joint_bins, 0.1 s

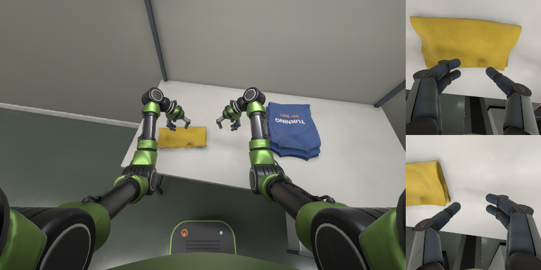R joints 0 26 79 46 -101 101, 624 -129 935, 0 9 -100, 0 -100 -9, 46, tips 0 -32 145, 12 31 146, -12 31 147. L joints 0 26 80 47 -100 101, 622 125 935, 0 -10 -100, 0 -100 10, 45, tips 0 32 146, 12 -31 147, -12 -31 147. Torso joints 675. Base. Head 0 57. Camera 106 2 1667, 54 0 -84, 0 -100 0

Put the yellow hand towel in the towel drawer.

128 128 128 128 128 128 93 128 128 128 128 128 128 128 128 128 128 128 128 128 128 128 92 128 128 128 128 128 128 128 128 128 128 130 144 129 128 128
